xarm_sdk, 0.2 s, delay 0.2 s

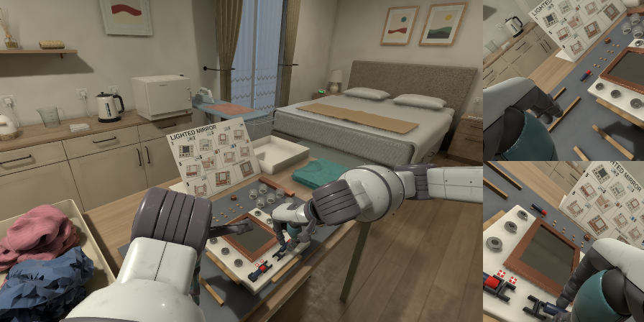R 612 -31 74, 3 -13 -99, 99 -10 4, 1, tips 22 42 153, 25 70 156, 9 55 79. L 648 277 172, 1 0 -100, -94 34 -1, 119, tips 21 12 152, 30 -128 154, 6 -128 154. Base. Camera 315 440 599, 65 -62 -44, -68 -73 2
right.set_servo_cartesian([611.8, -31.0, 73.9, 177.5, 7.4, 84.1])
right.set_gripper_position(5)
right.move_thumb(21.6, 41.6, 153.4)
right.move_index(24.8, 69.9, 155.7)
right.move_middle(8.8, 55.4, 79.0)
left.set_servo_cartesian([648.1, 277.3, 172.3, -179.6, 0.1, -109.6])
left.set_gripper_position(850)
left.move_thumb(21.4, 12.1, 152.3)
left.move_index(29.7, -127.7, 154.2)
left.move_middle(5.9, -128.4, 154.5)
base.move(0.0, 0.0, 0.0)

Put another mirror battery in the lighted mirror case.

right.set_servo_cartesian([611.7, -30.9, 71.9, 178.3, 7.8, 84.2])
right.set_gripper_position(0)
right.move_thumb(22.3, 49.3, 151.5)
right.move_index(25.7, 60.1, 152.8)
right.move_middle(8.8, 55.5, 79.0)
left.set_servo_cartesian([648.4, 277.3, 171.7, -179.7, 0.1, -109.6])
left.set_gripper_position(849)
left.move_thumb(22.0, 11.6, 152.3)
left.move_index(29.7, -127.7, 154.0)
left.move_middle(6.0, -128.4, 154.4)
